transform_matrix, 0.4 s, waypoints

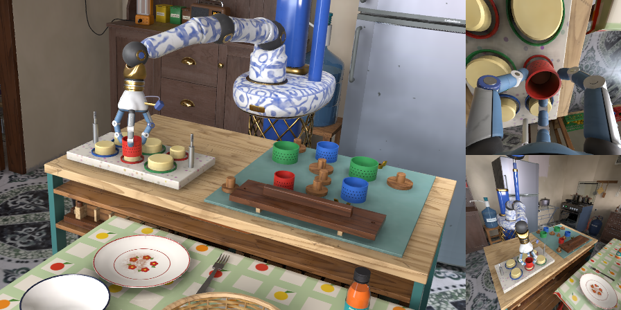R 735 -145 90, 18 6 -98, 86 -50 12, 52, tips 0 -35 146, 30 17 146, -29 16 146. Base. Camera 2033 784 698, -84 -39 -38, -44 90 6
matrix: 0.481 0.858 0.178 0.735 0.865 -0.498 0.063 -0.145 0.143 0.124 -0.982 0.090; gripper: 0.052; thumb: 0.000 -0.035 0.146; index: 0.030 0.017 0.146; middle: -0.029 0.016 0.146
base: 0.000 0.000 0.000

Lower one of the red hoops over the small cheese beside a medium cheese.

matrix: 0.482 0.858 0.178 0.735 0.864 -0.499 0.065 -0.145 0.145 0.123 -0.982 0.064; gripper: 0.037; thumb: 0.000 -0.017 0.140; index: 0.011 0.003 0.138; middle: -0.009 0.004 0.138
